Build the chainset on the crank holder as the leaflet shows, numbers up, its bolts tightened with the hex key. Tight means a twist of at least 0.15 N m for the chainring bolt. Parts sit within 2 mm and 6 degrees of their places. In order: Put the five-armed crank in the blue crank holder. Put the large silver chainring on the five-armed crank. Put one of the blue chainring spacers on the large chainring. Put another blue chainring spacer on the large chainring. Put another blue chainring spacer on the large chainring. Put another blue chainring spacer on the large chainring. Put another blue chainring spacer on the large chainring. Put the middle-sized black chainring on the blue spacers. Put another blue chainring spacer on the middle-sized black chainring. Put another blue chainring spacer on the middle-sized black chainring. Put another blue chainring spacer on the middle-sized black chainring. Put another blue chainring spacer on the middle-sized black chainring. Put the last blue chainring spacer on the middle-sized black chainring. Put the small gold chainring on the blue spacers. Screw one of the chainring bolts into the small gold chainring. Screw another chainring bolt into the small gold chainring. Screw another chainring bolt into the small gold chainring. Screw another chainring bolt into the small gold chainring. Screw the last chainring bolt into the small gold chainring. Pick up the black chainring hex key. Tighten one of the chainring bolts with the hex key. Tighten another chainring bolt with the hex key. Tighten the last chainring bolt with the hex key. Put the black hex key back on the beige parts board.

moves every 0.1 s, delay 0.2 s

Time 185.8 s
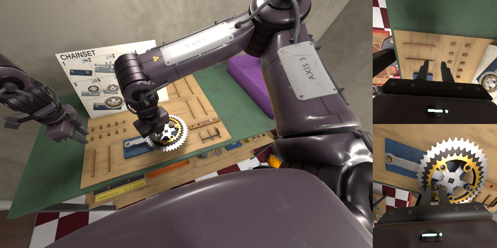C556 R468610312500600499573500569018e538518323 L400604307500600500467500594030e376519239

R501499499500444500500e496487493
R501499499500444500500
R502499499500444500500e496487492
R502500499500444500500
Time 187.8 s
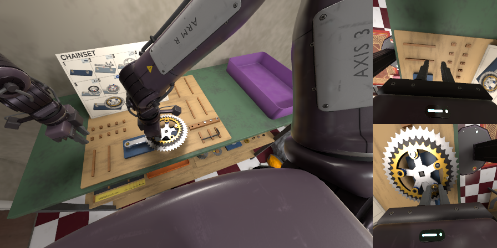C556 R468610312500600500531500405018e528490300 L400604308500600500467500595030e376519240

R501499499500444500500e499502502
R501500499500444500500
R501500500500448500491
R502499499500468500500
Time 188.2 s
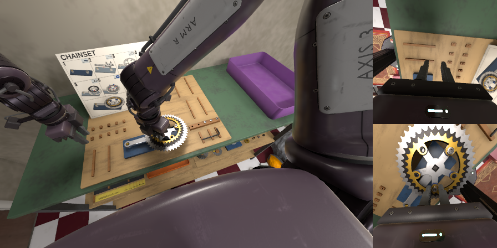C556 R468610312500600500593500463018e528490299 L400604308500600500467500594030e376519240

R501499499500489500500
hold
hold
hold
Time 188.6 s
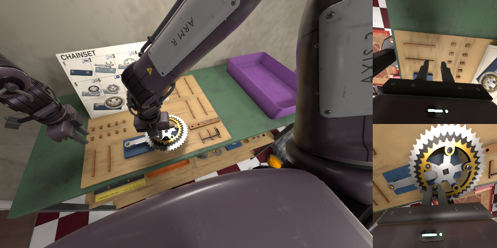C556 R468610312500600500599500513012e526488296 L400604308500600500467500594030e376519240

R501500500500524500497
R501500500500549500497
R501500500500556500497
R501500500500556500497
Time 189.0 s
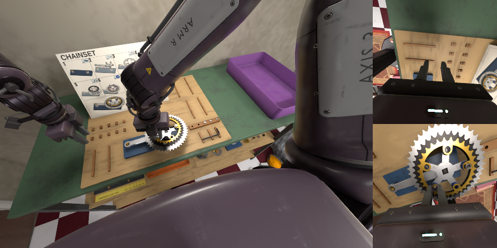C556 R468610312500600500599500487012e528490300 L400604308500600500467500595030e376519240

R501500500500556501505
R501500500501557501500
R502500500500557500500e504512513
R502500500500556500500
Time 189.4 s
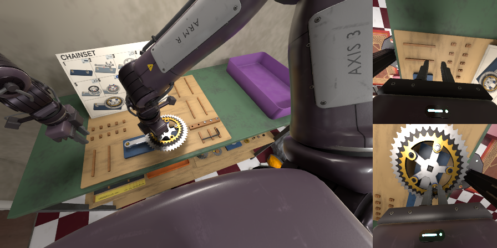C556 R468610312500600500563500422012e531494305 L400604308500600500467500594030e376519240

R502500499500556500500
R501500499500556500500
R501500499500556500500e502513511
R501500499500556500500
